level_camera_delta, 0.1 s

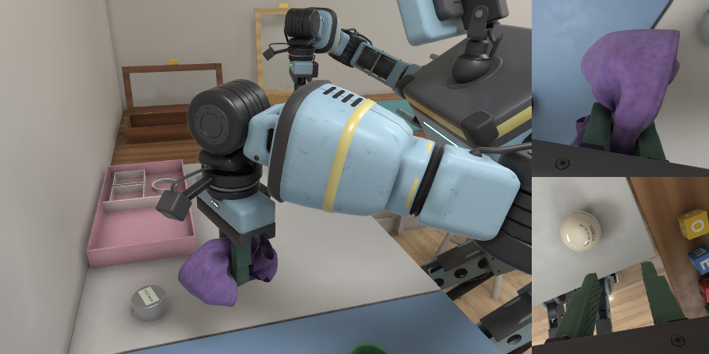R 91 290 1049, 0 100 0, -5 0 100, 40. L -37 335 413, 0 100 0, -57 0 82, 15. Base. Camera 452, 0 44 90, 100 -1 0

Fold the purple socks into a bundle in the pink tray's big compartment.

R500500500 L500499500500501500494 B501500498
